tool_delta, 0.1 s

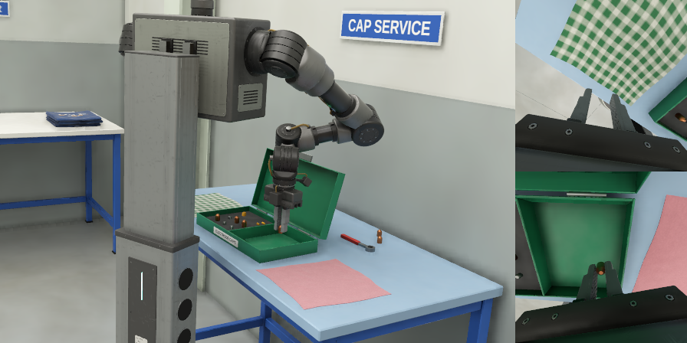R 100 578 1742, -1 100 1, 74 2 -67, 15. L -261 552 2133, 0 100 0, 80 0 -59, 33. Base. Camera 659, 1 23 97, 100 -5 0

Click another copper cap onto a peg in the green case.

R499442496498500487485 L499500500500500500500 B500500500
